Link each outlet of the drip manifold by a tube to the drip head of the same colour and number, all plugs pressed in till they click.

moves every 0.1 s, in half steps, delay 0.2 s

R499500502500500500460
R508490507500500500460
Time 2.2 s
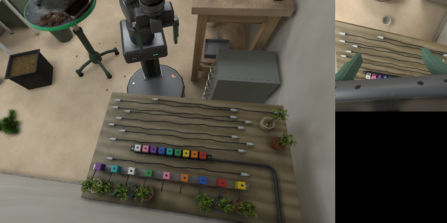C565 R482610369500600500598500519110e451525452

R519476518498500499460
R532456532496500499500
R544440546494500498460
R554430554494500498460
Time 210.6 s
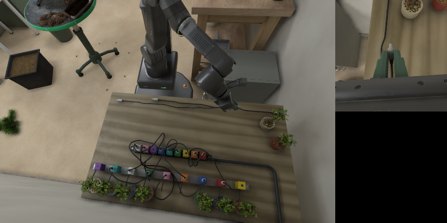C565 R561667335559580492506486401010e483588415

R468452477469466539500
R451468462469466539500
R436480450469464537500
R427490442469464537500
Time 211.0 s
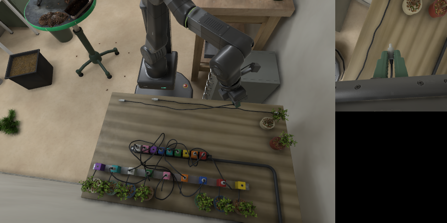C565 R558657332539591486533472410010e485588417

R421494437467466539500
R419496435467466539500
R417496435467466539500
R417496435467466539500
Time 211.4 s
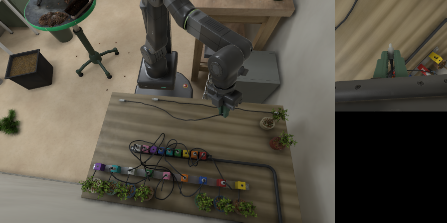C565 R540654318515594469567467434010e485589415

R417496435467466539500
R419496437469466539500
R419498437469466539500
R421506435469466537500
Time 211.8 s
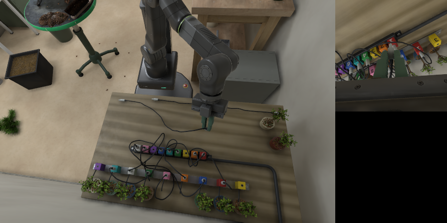C565 R523653303499586449590478462010e483588414

R429518436471468534500
R454540450480480520500
R481558468491492507500
R493556485
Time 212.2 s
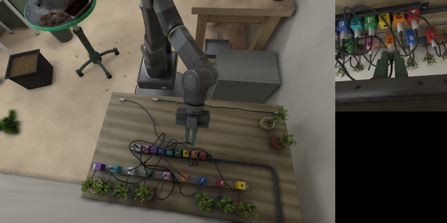C565 R509654291492573433599497485010e480588412

R496540498
R498518502
hold
hold
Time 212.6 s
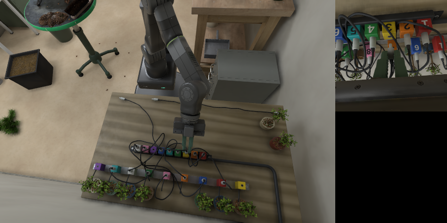C565 R506666286492571430599500489010e481590407

hold
R494506505
R487512507
R490512503
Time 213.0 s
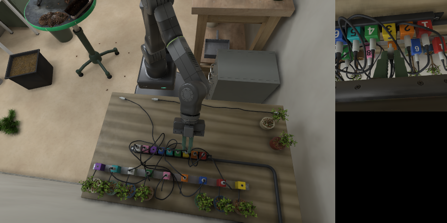C565 R506666286492571430599500489010e481590407

R496508502
R504504500
R510500501
R508502501
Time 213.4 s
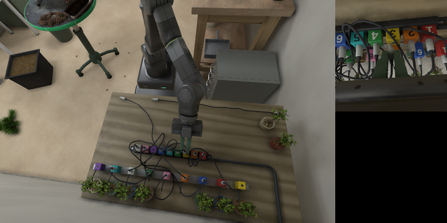C565 R504669287492571430599500488010e481590407

R502506502
R498508502
R498508502
R498508502
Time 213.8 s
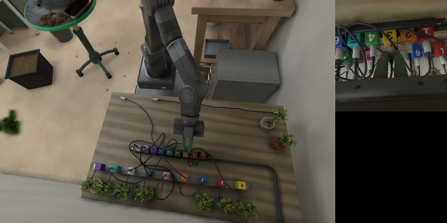C565 R506670287492570429599500489010e482591406

hold
hold
R498510502
R498512500
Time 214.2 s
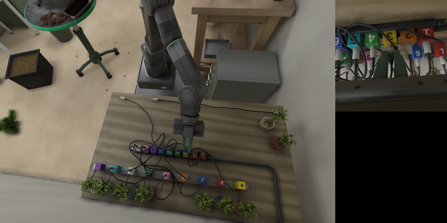C565 R506670287492570429599499489010e482591406

R498512500
R498514500
R498516500
R498518500
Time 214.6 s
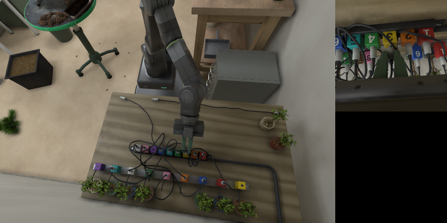C565 R506670287492570429599499489010e482591406

R498518500
R498520500
R498522500
R498522498
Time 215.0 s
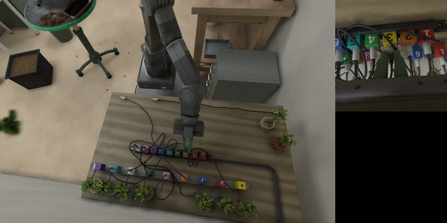C565 R506670287492569428599499489010e482591405

R498524498
R498526498
R498524498
R498522498
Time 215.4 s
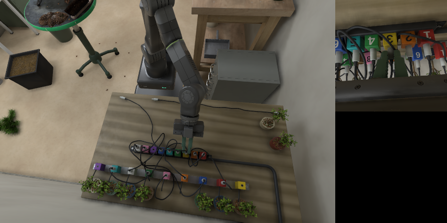C565 R506671287492569428599499489010e482591405

R498524498
R498526498
R498528498
R498530498
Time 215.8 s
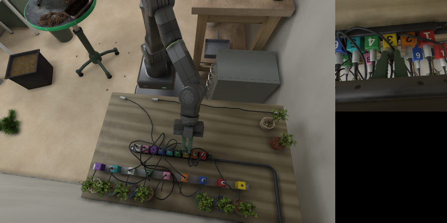C565 R506672287492569428599499489010e482591405

R498532498
R498534498
R498538498
R498542498
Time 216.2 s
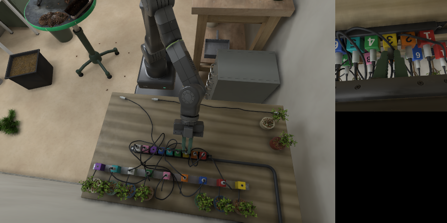C565 R506672287492568427599499489010e482591405

R498546498
R498548498
R498548498
R498542498
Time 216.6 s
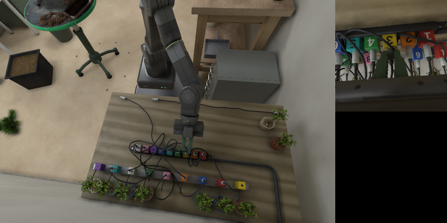C565 R506672287492567426599499489011e482591404

R498526498
R498510500
R498498500
R498488502
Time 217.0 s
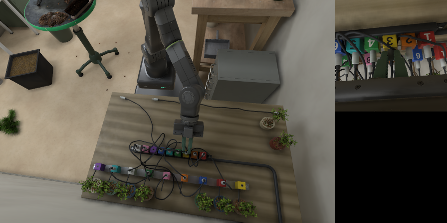C565 R506672287492568427599499489011e482591405

R498486502
hold
hold
R498490502496500500510
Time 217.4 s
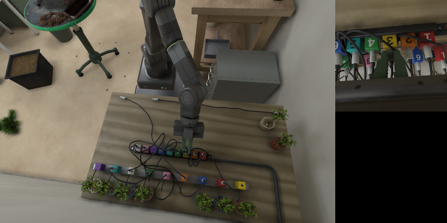C565 R506672286492572431599500489010e482591405

R498492502496500500509
R498496502
hold
hold
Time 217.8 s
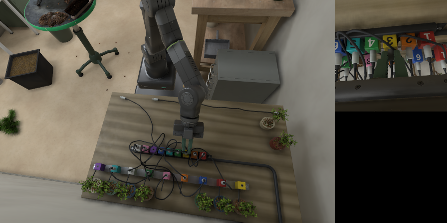C565 R506672286493571430599499489014e482591405

R499498506
R500480520
R503460540
R501442564502498502500
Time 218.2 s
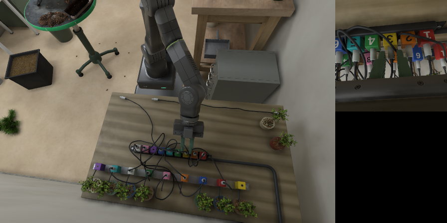C565 R506671287492571430599499488019e482591405

R493430582508494505500
R470436590519484512500
R448456588532474521500
R435478577540468523500
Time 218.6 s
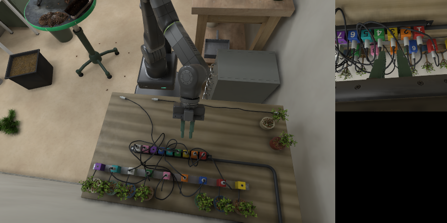C565 R505658302493573432600503492019e476586418

R430494564544464526500
R427502558544462528500
R425504556546462528500
R425504556546462528500
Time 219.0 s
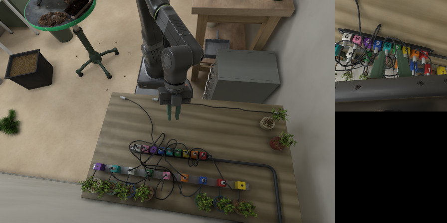C565 R491654317492588454596519520019e469584430

R425504554546462528500
R425506554544464528500
R423506554544464528500
R423504554546464528500
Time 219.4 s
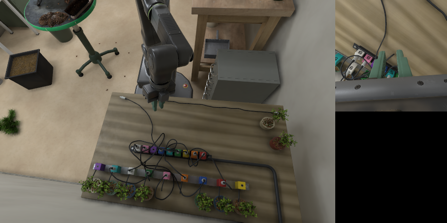C565 R476654329483597481581525553019e467584430

R425504554546462528500
R423506554544462528500
R423506556544464528500
R425514552540466525500
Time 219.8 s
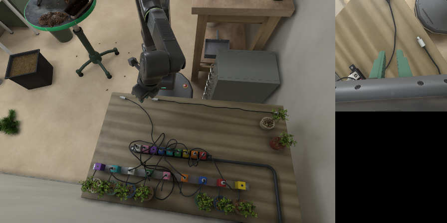C565 R460655341466594505558517580019e467584428

R434524545534470523500
R451530532521482514500
R471530516
R488520505502500502500
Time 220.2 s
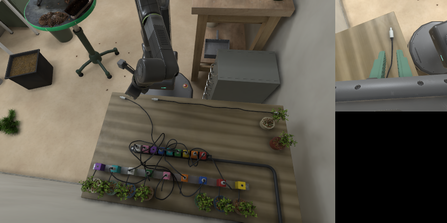C565 R445659351448583519536501593019e467584427

hold
hold
hold
R485516507503500508500
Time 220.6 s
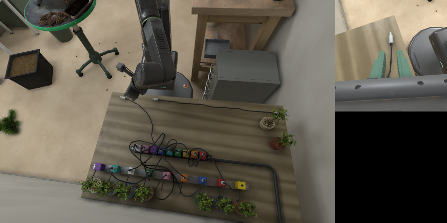C565 R443663352446582520535500594019e466584427

R469536511507500517500
R457556514508502521500
R450568518508502521500
R458564517505500514500
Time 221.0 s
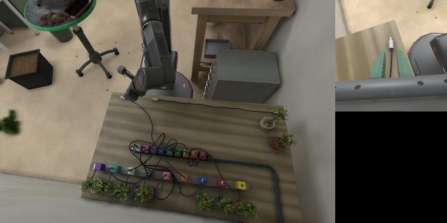C565 R439668354440577523535500594019e467585424

R473552512
R485538507
R494528503
R500514502
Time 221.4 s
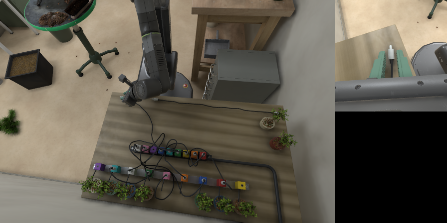C565 R431681357434570526536500593019e468586416

R500504500
hold
hold
R500502500500500498480
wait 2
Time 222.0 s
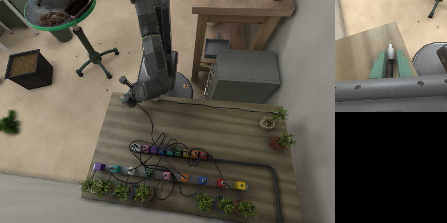C565 R430683357434570526536500593019e468587414

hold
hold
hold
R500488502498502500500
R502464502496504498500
